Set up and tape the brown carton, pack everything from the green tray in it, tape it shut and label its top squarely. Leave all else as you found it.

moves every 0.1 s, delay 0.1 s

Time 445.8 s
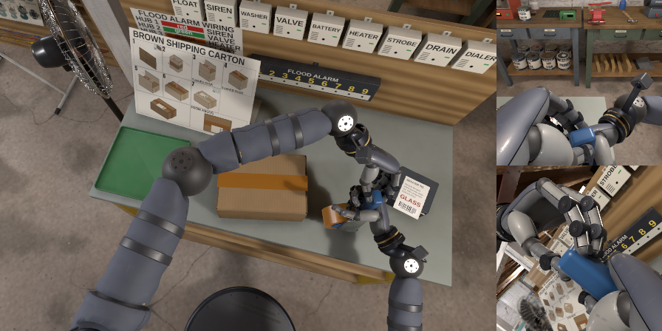C568 R554682311406493534535487593013t515508624i519533577m506539566r491534563l484523584e581709196 L570669305504582443400500494016t515467624i521437625m504436626r487440622l472442609e468635308

Rt500498500i500501501m500501499r500501500l499501501
Rt500496500i500502502m500502500r499502500l499501501
Rt500496500i501503502m500503500r499502500l500501501
Rt501489501i503515529m499510530r498510530l496523517
Rt498483498i503533544m499543554r497552555l494551525
Rt500485498i504553542m500558551r497570551l490580510
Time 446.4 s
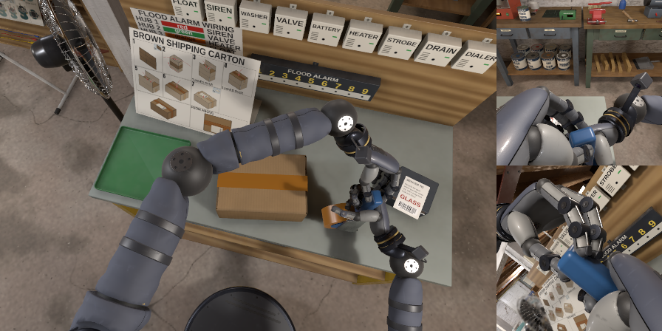C568 R554682311406493534535487593022t515501625i519537586m505540573r490534570l481528590e581709196 L569669305504582443400500494016t515467624i521437625m504437626r487440622l472442609e468635308

Rt501487495i501547520m500552527r499551526l492555501
Rt502491497i499534503m498523506r500527503l499528493
Rt501495498m499511501r500509500 Lm501514495r501507497
Rt501499499i499511497m499507500r500508499
R500500499t500501500i499506498m500507500r500505499l500501500
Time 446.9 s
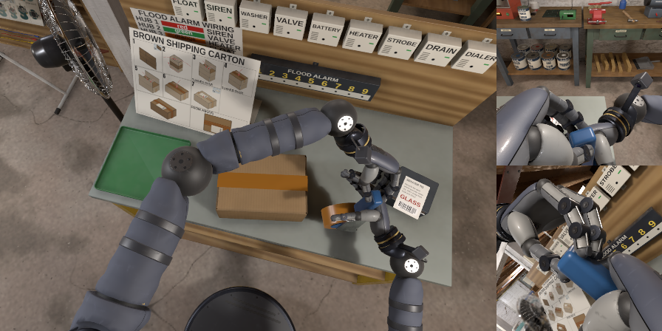C568 R554682311406493534535487593096t516482621i522599626m504599626r488601623l472602604e581709196 L569669305504582443400500493016t515468624i521437625m504437626r487441622l472442609e468635308

R514501494t501503501l500502499
R532502488t501505503l499502499
R541503484t499505503i500503499r500501500
R543503484
R544502484
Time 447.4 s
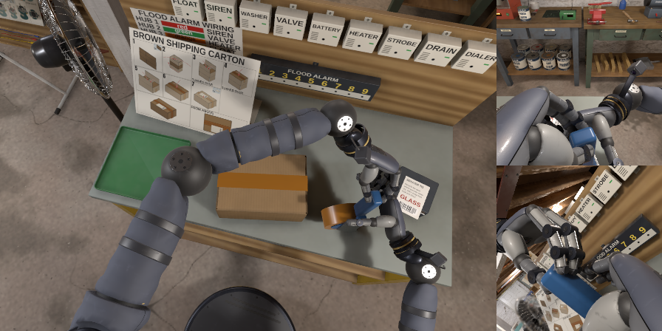C568 R566683307406493534535487593096t517486622i521604625m504606626r488606622l472604603e584707192 L570669305504582443400500493016t516468624i521437625m505437626r488441622l472442609e468635308

R545502483
R550502481500500499500
R554502479500501498500
R538501485500501499500e514490495
R514500494 Lt502465483m500513495r500505498
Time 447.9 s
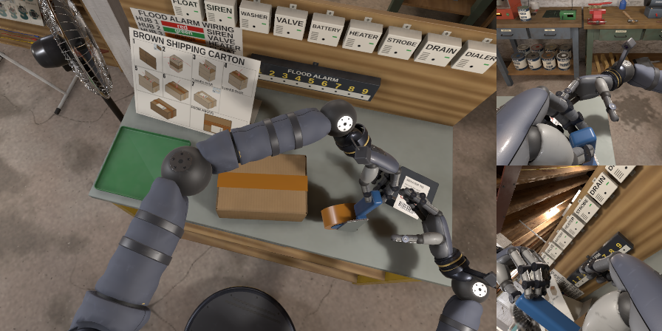C568 R592684297406495535535487593096t515488623i521605624m504606626r488607622l472604602e591703189 L569669305504582443400500493016t516468624i521437625m505437626r488441622l472442609e468635308

hold
hold
hold
hold
L501497499502505499500
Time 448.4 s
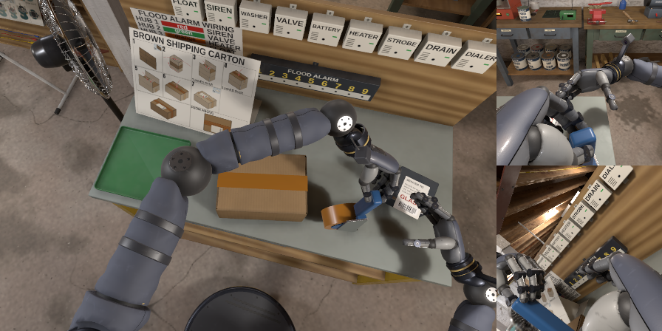C568 R596684296407495535536487592096t515488623i521605624m504606626r488607622l472604602e593701188 L569669305504582443400500493016t515468624i520437625m504437626r487441622l472442609e468635308

L500494499505511498500
L500494498510513495500
L499497497515512493500
L498502496518511492500
L498506496520511492500e491496504
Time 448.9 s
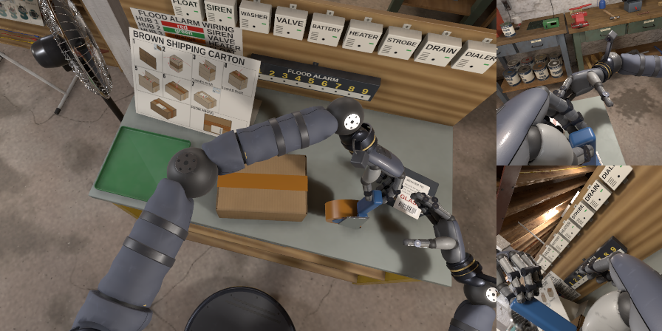C568 R596684296407495535536487592096t515488623i521605624m504606626r488607622l472604602e593701188 L570669305501589455401507511016t515468624i520437625m504437626r487441621l472442609e470635307

L498511496521510492500e489497505
L498517496522510492500e487499505
L498524496523509492500e486502505
L498531497524508492500e487503505
L498538496524506493500e489502504
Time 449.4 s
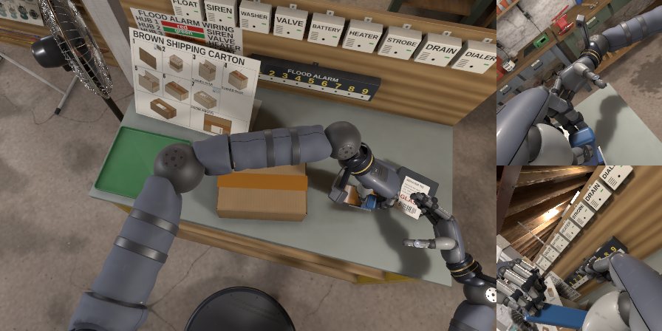C568 R596684296407495535536487592096t515488623i521605624m504606626r488607622l472604602e593701188 L569677304511599493407513534016t514468624i520437625m504437627r488446620l472442609e464634310

L498544496524505493500e492501503
L498544496522504493500
L498541497520503494500e502499500
L498539498518503495500
L499537497516502496500
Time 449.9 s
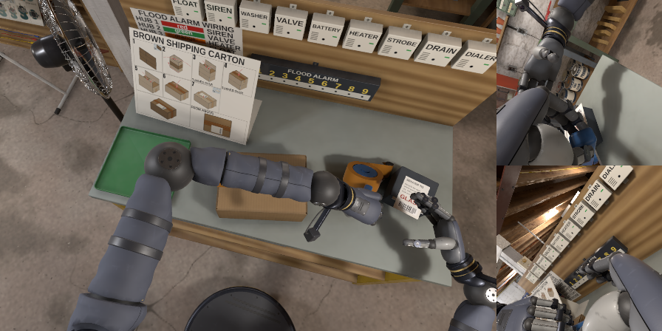C568 R596684296407495535536487592096t515488623i521605624m504606626r488607622l472604602e593702188 L569699304526591532412508547016t515468624i520437625m504438626r488447619l472442609e460636311

L499536497515501496500
L499535499514501495500
L498535500514501495500t500464483i500519493r500498502
L498537499515500495500
L500538498515500494500
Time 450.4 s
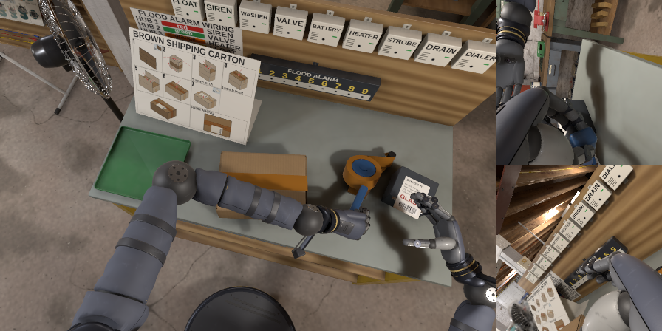C568 R596684296407495535536487592096t515488623i521605624m504606626r488607622l472604602e593702188 L569719304535576554414503551016t516468625i521437625m504438626r488448619l472442609e458657308

L500538499514500494500
L499536500513500494500
L499522499509500497500
L499508500r500501500
Lt500468485i498517493m500513494
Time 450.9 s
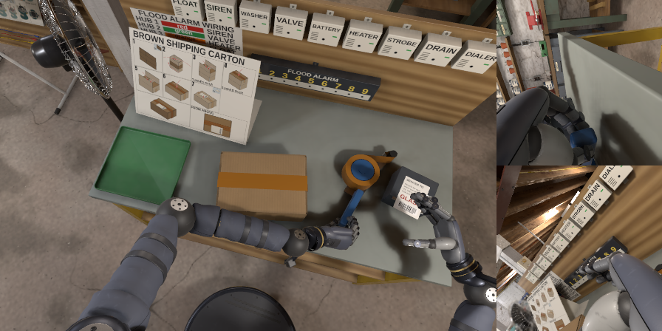C568 R596684296407495535536487592096t515488623i521605624m504606626r488607622l472604602e593702188 L569736304542557570414500552016t515468624i522438625m504437626r488446620l472442609e453683297

Lt499475490i498513496m500510496r500500501
Lt499481493i499510497m500508497
Lt500493498i500503499m501503499r501500500
Lt500501500i501500500m501500500r500499500l500499500
Lt500502500i501498500m500498500r500497500l500497500
Lt500503500i501497500m500497500r500496500l500496500
Lt500503500i500496500m500496500r500495500l500495500
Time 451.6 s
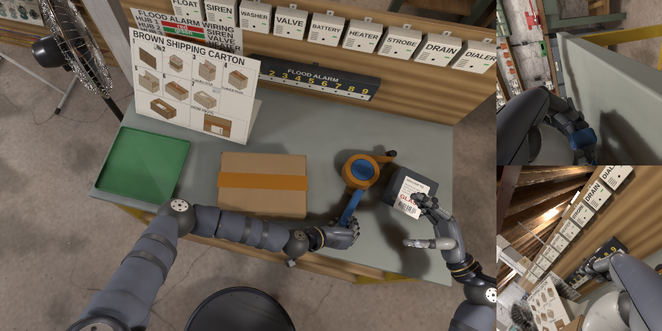C568 R596684296407495535536487592096t515488623i521605624m504606626r488607622l472604602e593702188 L569737304542557570414500551020t515471625i522436626m504436626r487447620l472441609e453683297

Lt500511500i499489500m500489499r499485501l500488500
Lt500514500i499485500m500486499r499477502l500485501
Li499490500m500490499r500477502l500487500
Lr501485501l501490500
Lt500502500r501495500
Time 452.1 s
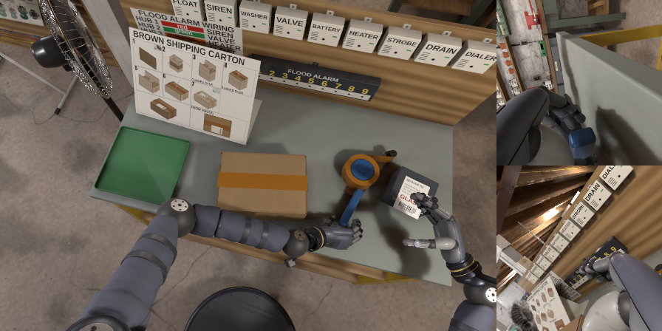C568 R596684296407495535536487592096t515488623i521605624m504606626r488607622l472604602e593702188 L569737304542558570414500551048t515484625i522421626m504421625r487424621l472424610e454683297

Lr500501500l500496500
Lr500502500
L500499500
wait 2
L500497500
L500485500
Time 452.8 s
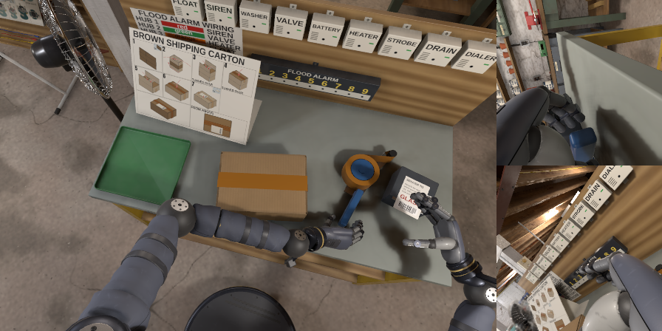C568 R596684296407495535536487592096t515488623i521605624m504606626r488607622l472604602e593702188 L569737304542558570414500551050t515486625i521421626m504421625r487420621l472418609e454683297

L499472500
L499467500e499477514
L500467500e500476513
L501466500e501477512
L500468500e500478511
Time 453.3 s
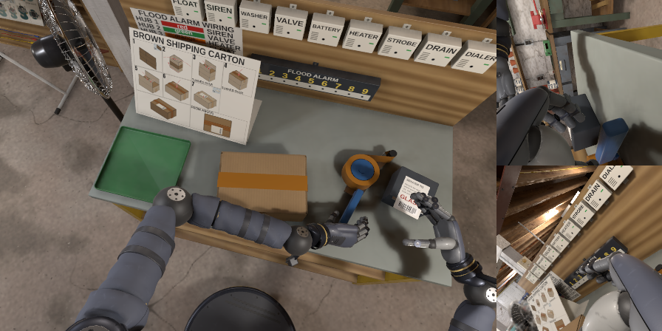C568 R596684296407495535536487592096t515488623i521605624m504606626r488607622l472604602e593702188 L569723304542557570414500551050t515486625i521421626m504421625r487420621l472418609e453674302

L500480500e500487506
Le500496502
hold
hold
hold
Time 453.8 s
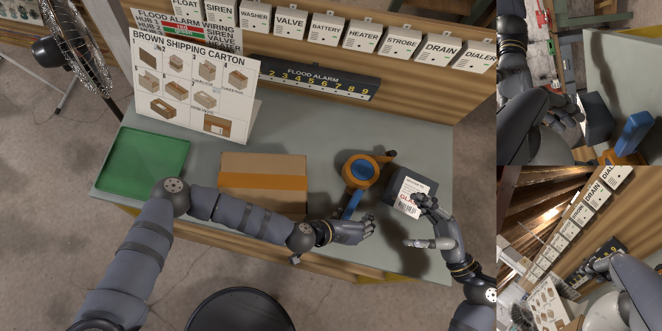C568 R596684296407495535536487592096t515488623i521605624m504606626r488607622l472604602e593702188 L569714304542558570414500551050t515486625i521421626m504421625r487420621l472418609e454668305

hold
Lt504497500i500496500m500499500
Lt530482498i501485499m500488502r500495501
Lt550460486i503458489m500462499r499480500l498493498
Lt549440468i504449479m500442487r497458493l493480493
Lt519432456i504458477m500444477r496447480l490470485
Lt489444460i503476481m500464479r496458477l491467478
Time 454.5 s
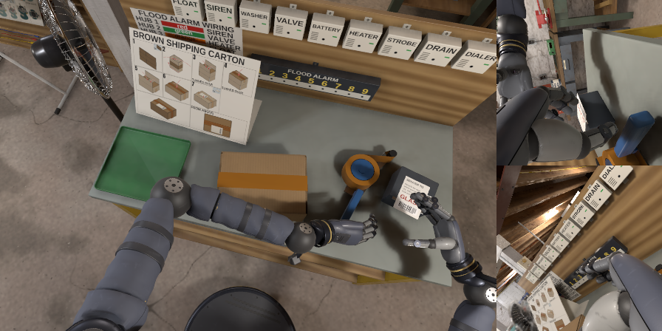C568 R596684296407495535536487592096t515488623i521605624m504606626r488607622l472604602e593702188 L569714304542558570414500551053t565451613i524382617m504384625r486399622l470410607e454668305

Lt484470479i501489490m500485488l495479484
Lt491490493i501495494m500495494r499491492
Lt495497499l499498497
R491499506495499498500t500513502i500492501m500492500r500492500l501495503 L493496504496496500500i500499499r500499499
R475497518486497494500t500517502i500488501m500489500r500488500l501492504 L482491511489490501500r500499499l499500500
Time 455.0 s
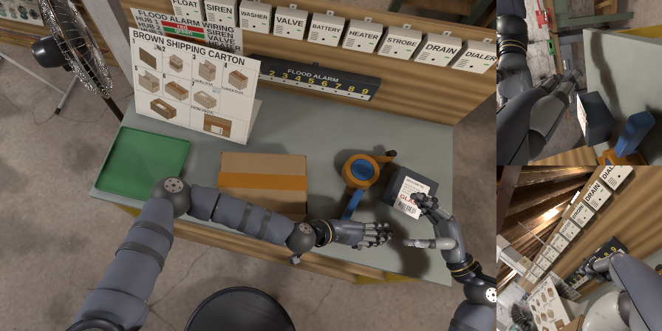C568 R596684296407495535536487592096t515488623i521605624m504606626r488607622l472604602e593702188 L569714304542558570414500551030t559397575i527357597m504348602r482355598l461378587e454668305

R465496525480496490500t500515501i500489501m500489500r500488500 L473489516484486502500t501500500l500501501
R464497525478496489500t500510500i500494499m500489500r500488500l500492504 L468490518482485503500r500500499l500498497
R468500522477498488500t500509500i500493499m500489500r500488500l500493503 L464493519482486504500t499500500r500500499l500499499e473483508
R473504518476500487500t500511499i500492499m500488499r500488500l500490502 L461495518482487504500r500501500l500498497e469482507
R478508513474502484500t500511500i500491500m500488500r500488500l500485501 L459498517481488503500e465484505
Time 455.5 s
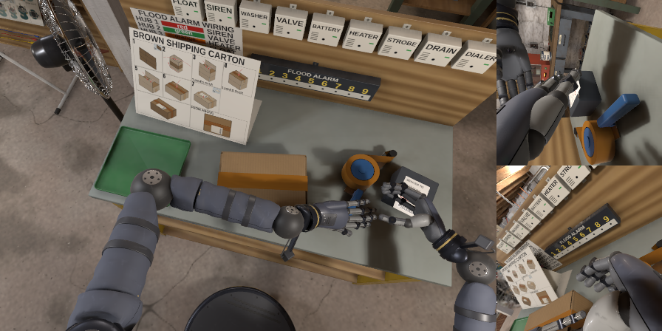C568 R580684307406521526530514594066t515508625i521590626m504589626r488588622l472593608e607689193 L554710312524577559405507529030t557397574i527356597m504347601r482355597l460378587e442663309

R483512509472505481500t500509500i500489500m500488500r500488500l500488500 L457501516481490503500
R491515505471507478500t500509500i500488500m500488500r500488500l500489500 L454503515482492502500l500501501
R500519501470509475500t500507500i500488500m500495500r500495500l500495500 L453504513483493501500l499498497
R510522495471510471500t500503500i500494500m500495500r500496500l500495500 L452505512483494501500
R520524490474511467500t500499500m500499500l500496500 L451506511484495500500
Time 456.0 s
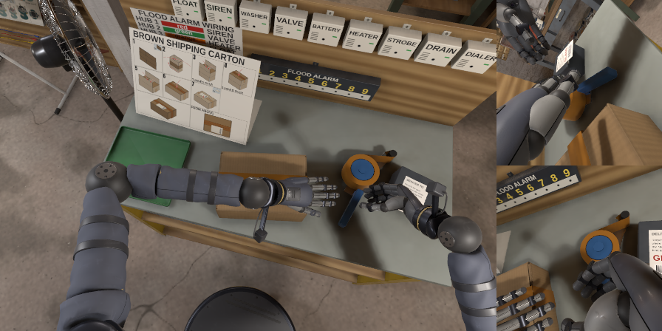C568 R574693310424564512550546574034t515523625i521573626m504571625r488571622l473574609e615674210 L529712319512594532401509509030t555396575i527356597m504347601r482355597l461380589e421655309

R528524487478511464500t500506498i500496499m500496499l500497500 L450506509485497499500
R535523485482509461500t500502500i500498500m500499500 L450506507486498498500
R540521486488506459500t500506499i500496499m500498500 L450504506488498497500
R542519488495502458500t500510498i500494499m500497499 L450504504490499496500
R540516491502498459500t500499500i500501500m499500500 L451503503492500495500e462498474
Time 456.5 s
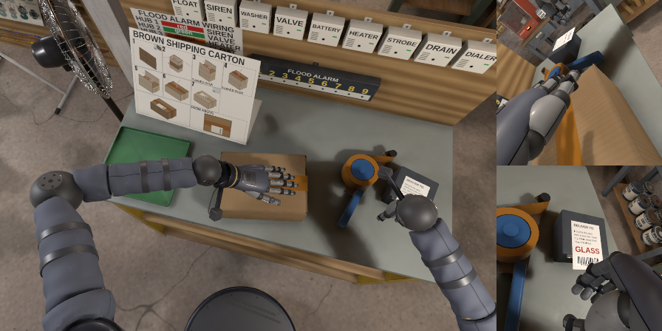C568 R593707303483598491587519546026t515527624i521568625m504568625r488569622l472571609e614667223 L502715323513599507401513500030t555396575i527356597m504347601r482355597l461380588e397651301

R535514494509493461500m500501500 L451503501493500495500e466499473
R527512497514488466500 L452501499495501495500e468500471
R519511498517485471500 L452500498496501494500e471498471
R510509499520482477500 L453498498498501494500e473494471
R501509499521480482500 L454497497499502494500e476492472
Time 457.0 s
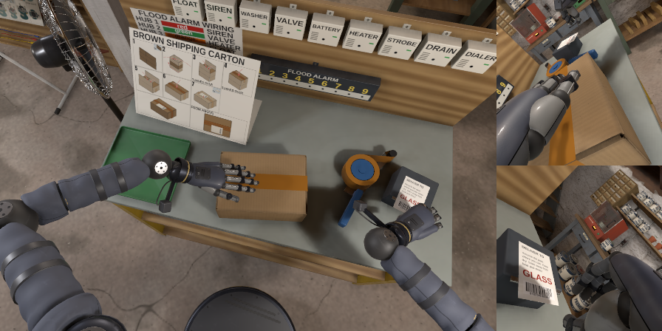C568 R612713301548587513571453553027t515526624i521568625m504568625r488569622l472571609e616668216 L475716323524597496403524498030t555396575i527356597m504347601r482355597l461379588e378650285

R495508497520479486500 L456496495500503494500e480489475
R491508494519479490500 L457494495501502495500
R488508492519479493500 L459493495502502495500
R485508491518479494500 L462493494503503495500
R487506492513484496500e501501491 L472494495503502496500
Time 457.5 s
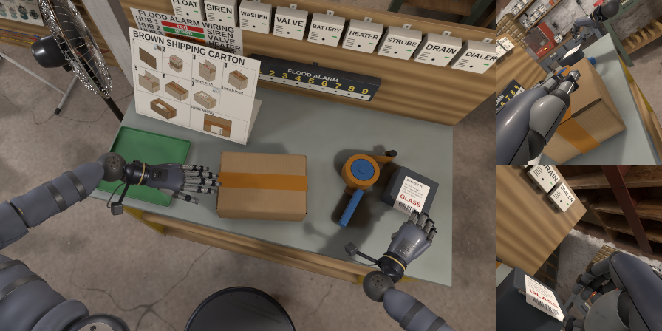C568 R609716301552560561535420548028t515526624i521568625m504568625r488569622l472571609e619670202 L451712321534594497406534502030t555396575i527356597m504347601r482355597l460379588e367643271

R494503496506492499500 L487497498
hold
hold
R500500501
hold
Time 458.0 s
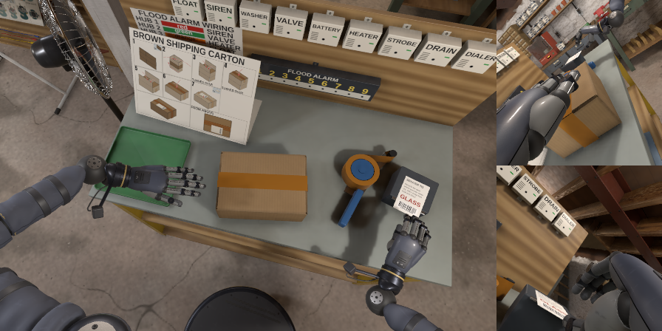C568 R606718300544550575526413543028t515526624i521568625m504568625r488569622l472571609e619670200 L444711320538593498408538505030t555396575i527356597m504347601r482355597l460379588e365640267

R501500501
R506507510
R512514520 Ll500501501
R512514522 Ll500498497
R510511518
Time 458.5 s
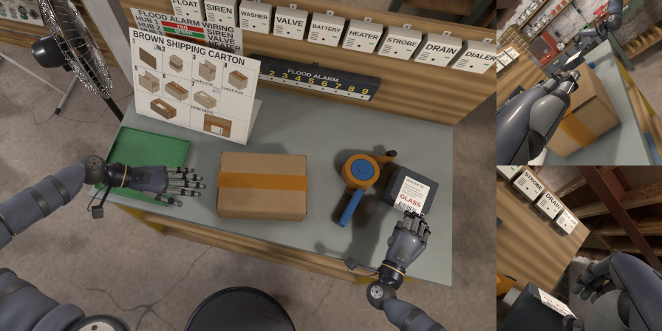C568 R608720304544550575526413543028t515526624i521568625m504568625r488569622l472571609e618672203 L444711319538593498407538505030t555396575i527356597m504347601r482355597l461380588e365640267

R508508513
R506506509
R503503504
hold
R500500500
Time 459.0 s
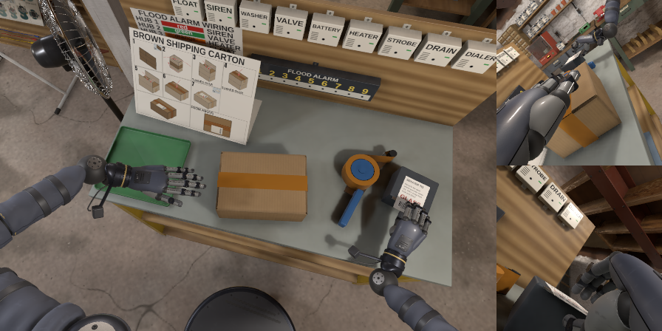C568 R612725311544550575526413543028t515526624i521568625m504568625r488569622l472571609e615675207 L444711319538593498407538505030t555396575i527356597m504347601r482355597l461379588e365640267

hold
Rt500503500i500496500m500496500r500495500l500496500
Rt500504500l500495500
Ri500495500m500496500r500495500l500495500
Rt500503500i500495500m500496500r500495500l500495500
Rt500503500i500495500m500496500r500495500l500495500
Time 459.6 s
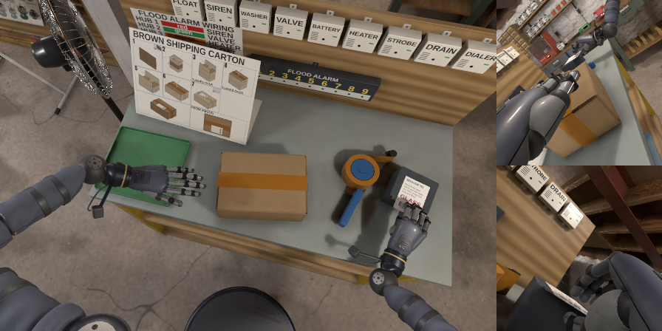C568 R612725311544550575526413543020t516530624i521564625m504564625r488564622l472566609e615675207 L444711319538593498407538505030t555396575i527356597m504347601r482355597l461379588e365640267

Ri500495500m500496500r500494500l500495500
Rt499503500i500495500m500495500r500494500l500495500
Rt499503500i500495500m500495500r500494500l500495500
Rt500504500i500495500m500495500r500494500l500495500
Rt500504500i500495500m500495500r500495500l500495500
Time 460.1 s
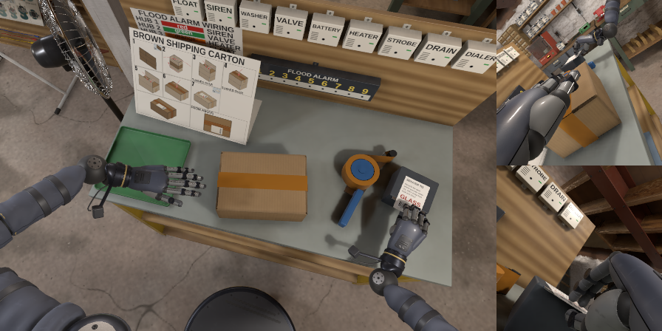C568 R612725311544550575526413543008t515534624i521556625m504557625r488555622l472558609e615675207 L444711319538593498407538505030t555396575i527356597m504347601r482355597l461379588e365640267

Rt500504500i500495500m500495500
Rt500504500i500498500m500495500 Ll500501501
Rt500505500i500500499m499500500 Ll499498497
Rt501507498i500494498m500498499r500498499l501495500
Rt502521492i499487495m500494496r500497498
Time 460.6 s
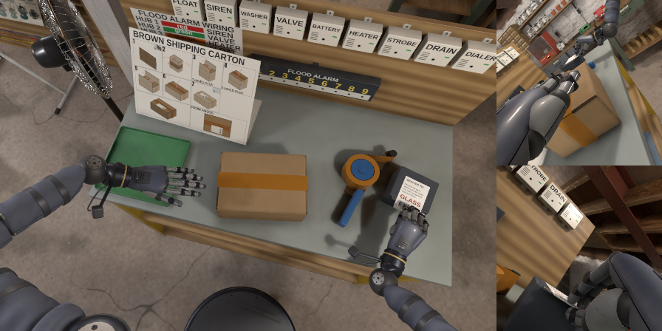C568 R612725311544550575526413543002t515536625i521553626m504554626r488551622l472553609e615675207 L444711319538593498407538505030t555396575i527356597m504347601r482355597l461380589e365640267

Rt504532484i498479491m501489494r501495497
R500501500t505535481i498478489m501488493r501494497
R499499498t505533482i498478489m501488494r501495498
R497495495
R495488492t504531483
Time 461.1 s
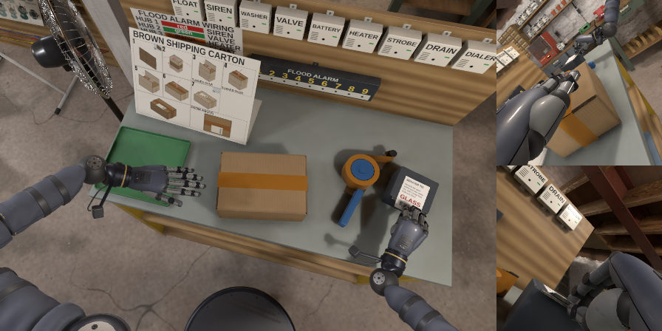C568 R612723311544549575525413542000t515541623i521551626m503552625r487551621l473549609e616674207 L444711320538593498407538505030t555396575i527356597m504347601r482355597l460379588e365640267

R493479489r501494497e508487492
R495470490i498478489e510483491
R497464494t504528485i498477488r500498499e510481490
R500456500
R502451504
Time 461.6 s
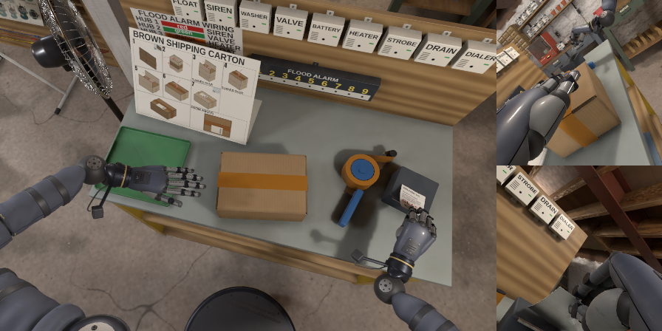C568 R610709306544550575526413543000t515543622i520552626m503551625r488545619l473549609e620667202 L444711319538593498407538505030t555396575i527356597m504347601r482355597l460379588e365640267

R501467503
hold
hold
Rt503528486i498476488m502489494 Ll500501501
Ll500498497
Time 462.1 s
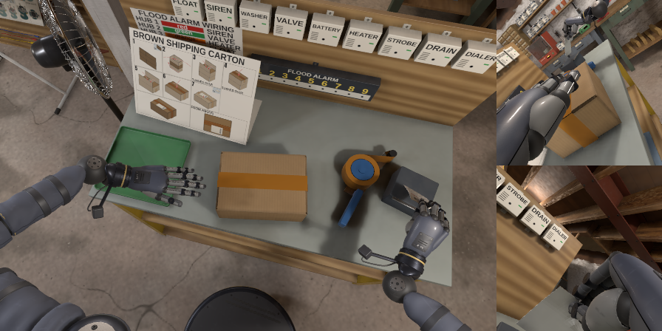C568 R610697308544550575526413543000t515543622i520552626m503551625r488545619l473549609e622661199 L444711319538593498407538505030t555396575i527356597m504347601r482355597l460379588e365640267

hold
R492495500499496498500
R477488501497490495500t503528485m504488493 L500499499
R465483502495484494500
R460482502494481493500e505485495 L500499499
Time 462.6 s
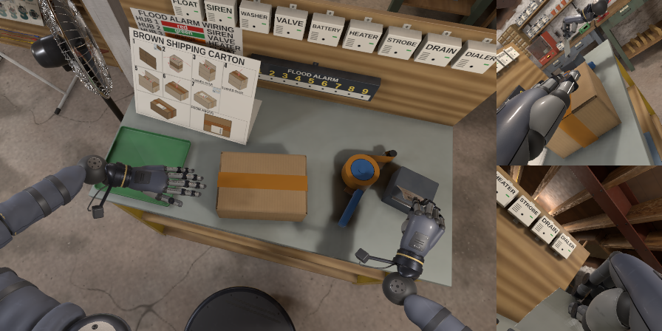C568 R603694308538551577517414548000t515543623i521552626m501551625r488545619l473549609e623660198 L444711319538593498407538505030t555396575i527356597m504347601r482355597l461379588e365640267

R458483503494479494500e505484497
R456484505493478495500e504486499
R454486506493476496500e503488501
R452488508493474498500e502490506
R451490509492473501500t502527485i497476487m504487492e501492511
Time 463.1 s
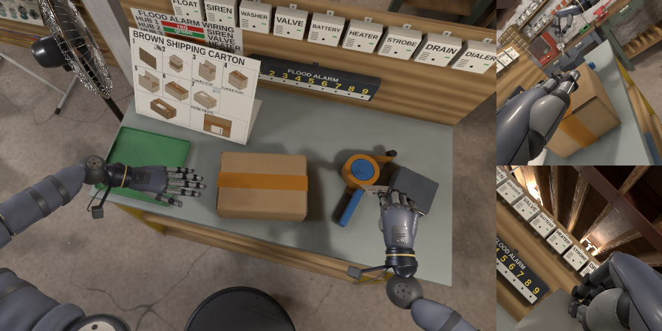C568 R578686311511558581486420559000t515543623i521552626m501551625r488545619l473549609e625653197 L444711319538593498407538505030t555396575i527356597m504347601r482355597l461379588e364640267

R450492511493471503500e499495518
R450493513494470504500e496503523
R450494514495471505500 L499500501
R453497513495473506500
R459499511496476506500e478553519
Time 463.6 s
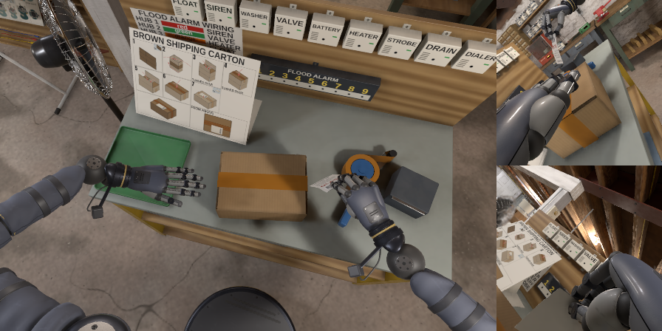C568 R549682317466566568459425552000t515542623i521551626m502550625r488545619l473549609e623654208 L444711319538593498407538505030t555396575i527356597m504347601r482355597l461379588e364640267

R463499509497479506500e473551521
R459498508499477506500e469543528
R454499508500475506500e466533537
R451499506500474505500t501528486i497476487m504487492e464524541
R450499505500475504500 L500501500l500501501
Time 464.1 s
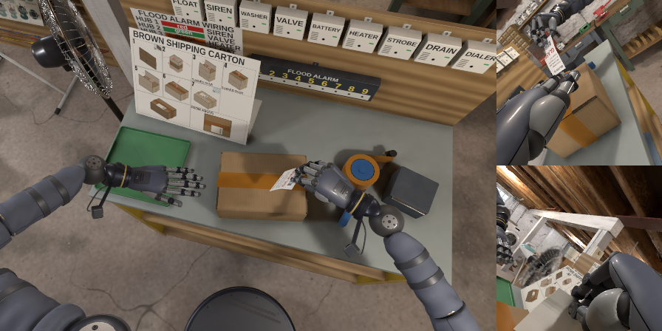C568 R525682321434562542447422534000t515542623i521551626m502550625r488545619l473549609e608677223 L444711319537593498407538505030t555396575i527356597m504347601r482355597l461379588e364640267

R452500503500476504500 L500501500l499498497
R454500501501477503500
R457501500502478502500
R460501500501480502500 L501500500500501500500
R474501500500488501500
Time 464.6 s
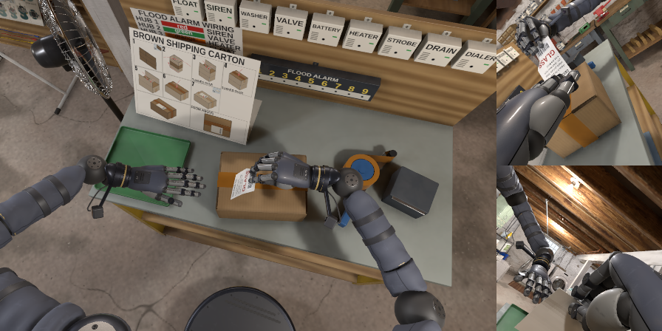C568 R499682321419558510443418507000t515542623i521551626m502551625r488545619l473549609e588682245 L444711319537593498407538505030t555396575i527356597m504347601r482355597l460379588e364640267

R491500500500496500500
hold
hold
hold
hold
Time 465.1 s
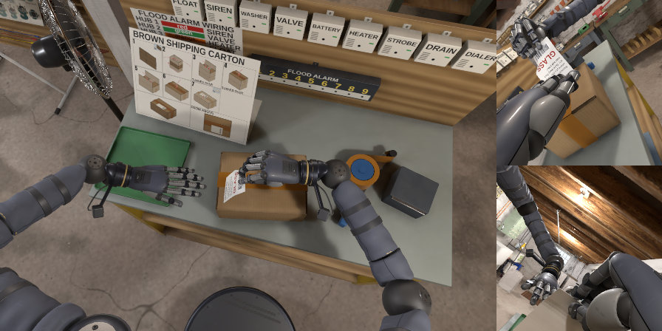C568 R495682320418557504443418503000t515542623i521551626m502551625r488545619l473549609e581681251 L444711319537593498407537505030t555396575i527356597m504347601r482355597l460379588e365640267

R499501501t500527486i497475487m503486491 L499501501
hold
L500500500
Rm501489493
hold
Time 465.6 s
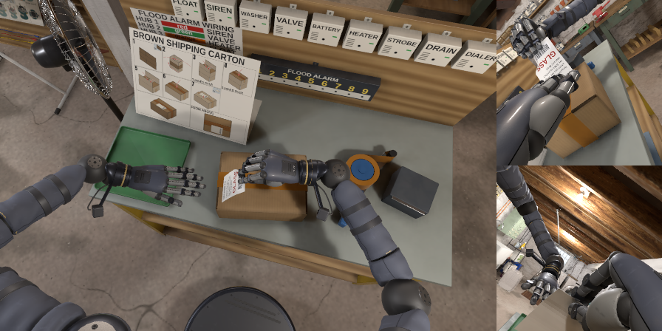C568 R494682321418557504443418503000t515542623i521550626m505551625r488545619l473549609e581681251 L444711320538593498407538505030t555396575i527356597m504347601r482355597l460379588e365641267

Rm499491495
R499506500t501527486m496493496 Ll500501501
R497519500i498477487m497491495 Ll500498497
R500527500t503527487m499487493
R509526500m500485492
